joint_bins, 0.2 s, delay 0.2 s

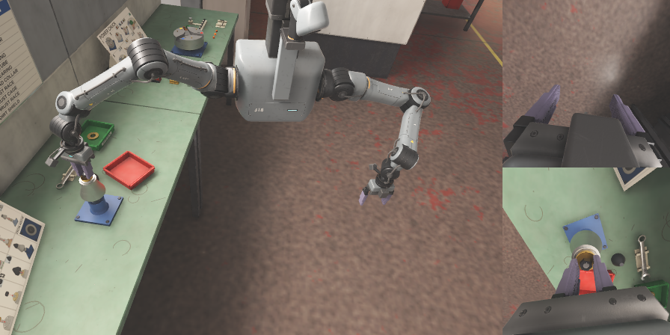R joints 137 30 114 90 38 40 -19, 294 -711 1120, 0 0 -100, -36 -93 0, 27. L joints -10 81 -11 119 -75 -18 116, 298 444 917, 0 0 -100, 0 -100 0, 94. Torso joints 498. Base. Camera 1147 -259 2043, -68 12 -72, 9 99 8

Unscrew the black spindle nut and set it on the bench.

141 133 138 130 99 132 199 74 128 127 128 128 128 127 128 255 129 128 128 128
